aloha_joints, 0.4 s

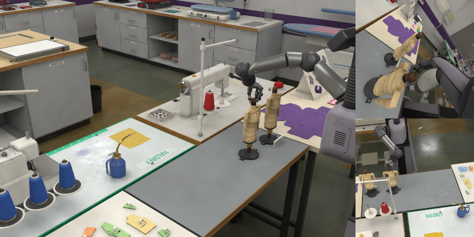R joints 129 5 37 66 125 103 -38, 535 -119 1075, 0 0 -100, -32 -95 0, 24, tips 12 21 104, 21 57 106, 5 58 106, -8 34 49. Torso joints 778. Base. Camera -314 1421 1795, 59 -68 -43, -75 -66 0
[2.254, 0.084, 0.651, 1.148, 2.184, 1.800, -0.666, 0.30, 0.012, 0.021, 0.104, 0.021, 0.057, 0.106, 0.005, 0.058, 0.106, -0.008, 0.034, 0.049, 0.778, 0.000, 0.000, 0.000]

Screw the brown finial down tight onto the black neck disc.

[2.453, 0.314, 0.713, 1.663, 1.786, 1.365, -1.177, 0.46, 0.012, 0.015, 0.104, 0.020, 0.064, 0.105, 0.005, 0.063, 0.105, -0.008, 0.034, 0.054, 0.778, 0.000, 0.000, 0.000]
